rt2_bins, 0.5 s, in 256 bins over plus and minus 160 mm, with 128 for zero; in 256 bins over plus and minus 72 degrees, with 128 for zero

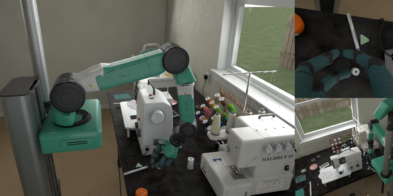R 394 51 66, -48 20 -85, -4 97 25, 5, tips 18 -15 147, 18 6 145, -18 48 147, -18 5 136. Camera 179 -853 795, 17 90 -40, 98 -19 0

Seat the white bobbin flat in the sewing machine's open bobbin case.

0 136 143 97 128 128 128 245 128 128 128 128 128 128 128 128 128 128 128 128
